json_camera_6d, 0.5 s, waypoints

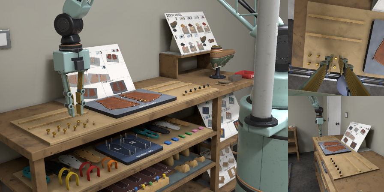R -277 54 1368, 2 97 26, 72 -20 67, 25. Camera 477, -2 -97 -26
{"arm": {"position": [-0.277, 0.054, 1.368], "rotation": [-0.695, -0.171, 0.699, 0.719, -0.196, 0.667], "gripper": 0.025}}

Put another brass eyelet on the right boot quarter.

{"arm": {"position": [-0.269, 0.081, 1.368], "rotation": [-0.694, -0.174, 0.699, 0.720, -0.194, 0.666], "gripper": 0.025}}
